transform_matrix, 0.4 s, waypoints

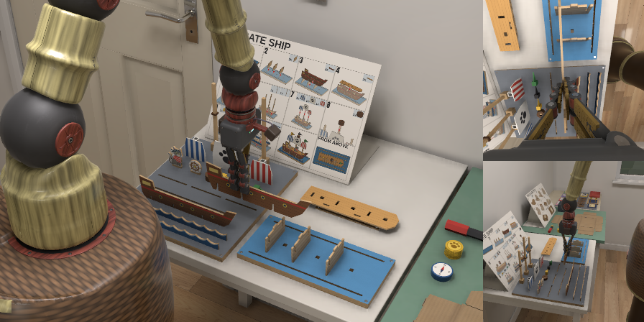R 527 46 105, 0 0 -100, -98 -20 0, 3. Base. Camera -508 -922 1207, 59 55 -59, 67 -74 -2
matrix: 0.200 -0.980 0.001 0.527 -0.980 -0.200 0.005 0.046 -0.004 -0.002 -1.000 0.105; gripper: 0.003
base: 0.000 0.000 0.000

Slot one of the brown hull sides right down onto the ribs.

matrix: 0.200 -0.980 -0.006 0.559 -0.980 -0.200 -0.001 -0.101 0.000 0.006 -1.000 0.111; gripper: 0.000
